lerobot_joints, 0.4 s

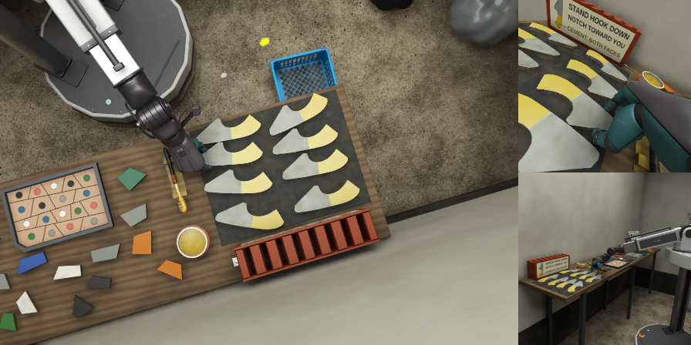R joints 29 70 74 6 -31 17, 630 -282 820, 19 20 -96, 71 -70 -1, 14, tips 16 27 121, 15 78 123, 6 34 83, -8 30 75, -17 31 67. Torso joints 698. Base. Camera 837 -359 2144, -4 8 -100, 90 44 0
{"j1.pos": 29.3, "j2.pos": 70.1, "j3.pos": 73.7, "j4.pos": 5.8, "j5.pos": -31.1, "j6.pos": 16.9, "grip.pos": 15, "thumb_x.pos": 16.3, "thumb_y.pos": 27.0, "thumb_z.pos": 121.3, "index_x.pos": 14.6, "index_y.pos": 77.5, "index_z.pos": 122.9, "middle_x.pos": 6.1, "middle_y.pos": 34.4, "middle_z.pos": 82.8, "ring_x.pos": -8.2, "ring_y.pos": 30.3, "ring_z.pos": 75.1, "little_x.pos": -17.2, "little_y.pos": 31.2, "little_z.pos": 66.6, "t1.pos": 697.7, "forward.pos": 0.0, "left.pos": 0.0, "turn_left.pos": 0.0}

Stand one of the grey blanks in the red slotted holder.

{"j1.pos": 25.6, "j2.pos": 79.4, "j3.pos": 75.8, "j4.pos": -8.4, "j5.pos": -46.5, "j6.pos": 26.2, "grip.pos": 0, "thumb_x.pos": 17.0, "thumb_y.pos": 33.0, "thumb_z.pos": 120.4, "index_x.pos": 15.6, "index_y.pos": 72.4, "index_z.pos": 122.8, "middle_x.pos": 6.9, "middle_y.pos": 32.0, "middle_z.pos": 76.2, "ring_x.pos": -8.1, "ring_y.pos": 28.7, "ring_z.pos": 68.8, "little_x.pos": -15.8, "little_y.pos": 30.1, "little_z.pos": 61.3, "t1.pos": 697.8, "forward.pos": 0.1, "left.pos": -0.1, "turn_left.pos": 0.0}
